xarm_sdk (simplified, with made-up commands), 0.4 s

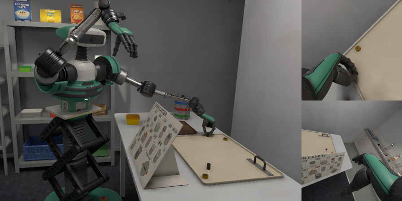R 495 -137 1275, 0 0 -100, 100 0 0, 96, tips 15 -12 123, 21 106 124, 4 106 125, -13 107 122, -28 104 102. L 660 506 779, 0 -1 -100, -79 -61 0, 10, tips 15 -32 124, 24 -57 126, 6 -57 125, -10 -40 65, -21 -39 58. Base. Camera 1206 -971 1312, -55 81 -21, 82 57 3
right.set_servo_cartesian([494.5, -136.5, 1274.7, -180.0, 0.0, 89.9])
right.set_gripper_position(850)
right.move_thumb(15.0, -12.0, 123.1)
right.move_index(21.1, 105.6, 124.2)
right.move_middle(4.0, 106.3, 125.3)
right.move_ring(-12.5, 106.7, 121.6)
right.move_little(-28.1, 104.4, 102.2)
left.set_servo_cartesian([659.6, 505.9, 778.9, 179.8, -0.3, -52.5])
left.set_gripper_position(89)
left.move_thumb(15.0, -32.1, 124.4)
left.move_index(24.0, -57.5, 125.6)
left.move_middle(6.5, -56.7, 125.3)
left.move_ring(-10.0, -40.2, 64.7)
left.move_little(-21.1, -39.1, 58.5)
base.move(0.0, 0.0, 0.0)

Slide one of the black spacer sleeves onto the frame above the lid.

right.set_servo_cartesian([494.5, -136.4, 1274.8, -180.0, 0.0, 89.9])
left.set_servo_cartesian([652.0, 512.6, 818.1, 179.8, -0.3, -52.5])
left.set_gripper_position(0)
left.move_thumb(16.1, -47.5, 119.4)
left.move_index(22.1, -48.5, 122.7)
left.move_middle(6.3, -49.6, 122.3)
left.move_ring(-9.9, -40.1, 59.6)
left.move_little(-20.2, -40.1, 54.8)
